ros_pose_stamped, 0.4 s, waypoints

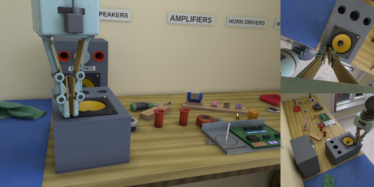R 385 -328 159, 0 0 -100, 30 -95 0, 7. Camera -162 -335 369, 91 -27 -31, -27 -96 5
pose: {position: {x: 0.3854, y: -0.3281, z: 0.1587}, orientation: {x: -0.989, y: -0.150, z: 0.001, w: 0.000}}
gripper: {position: 0.0072}

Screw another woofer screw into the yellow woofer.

pose: {position: {x: 0.3851, y: -0.3280, z: 0.1578}, orientation: {x: -0.993, y: -0.119, z: 0.001, w: 0.000}}
gripper: {position: 0.0135}
